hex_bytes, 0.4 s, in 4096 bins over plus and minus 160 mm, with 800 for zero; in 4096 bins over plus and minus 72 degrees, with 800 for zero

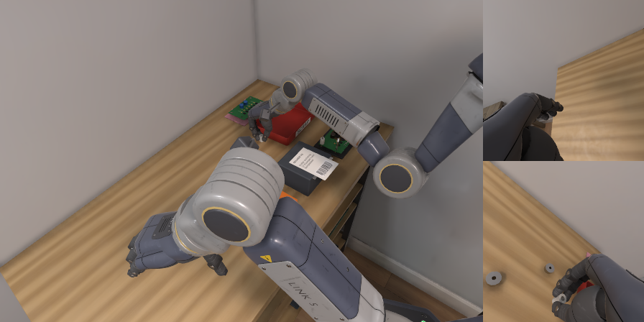R 10 607 701, 1 100 0, -76 1 65, 4, tips 16 37 124, 24 55 126, 6 57 126, -10 43 56, -22 42 51. L -124 420 213, 0 100 0, 96 0 -28, 96, tips 15 12 123, 21 -106 124, 4 -106 125, -13 -107 122, -28 -104 102. Base. Camera 697, -6 71 70, 100 9 0

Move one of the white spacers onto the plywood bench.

8988B8ABB800800800FFF800800800800800800800800800800800800800800800800800800800800800000800800800800800800800800800800800800800800800800800800
